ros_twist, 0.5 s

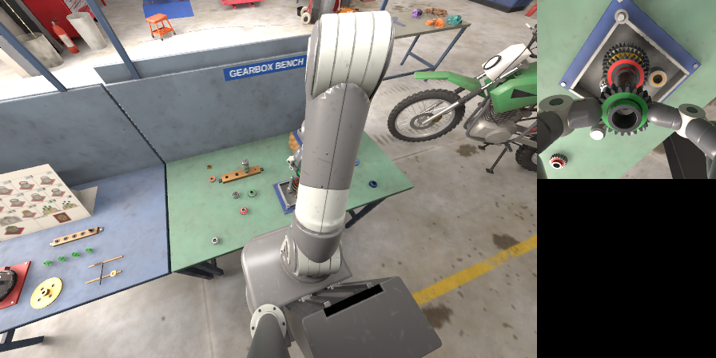R 419 -182 164, 0 0 -100, -82 -58 0, 39, tips 0 -34 157, 30 95 176, 0 28 159, -30 95 176. Base. Head -19 58. Camera 6 134 893, 51 -17 -84, -33 -95 0

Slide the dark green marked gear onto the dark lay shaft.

twist: {linear: {x: 0.001, y: 0.000, z: -0.093}, angular: {x: 0.00, y: 0.00, z: 0.00}}
gripper: {position: 0.024}
thumb: {thumb_x: 0.000, thumb_y: 0.000, thumb_z: 0.000}
index: {index_x: 0.000, index_y: 0.000, index_z: 0.000}
middle: {middle_x: 0.000, middle_y: 0.000, middle_z: 0.000}
ring: {ring_x: 0.000, ring_y: 0.000, ring_z: 0.000}
cmd_vel: {linear: {x: 0.000, y: 0.000}, angular: {z: 0.000}}
head: {pan: 0.00, tilt: 0.00}
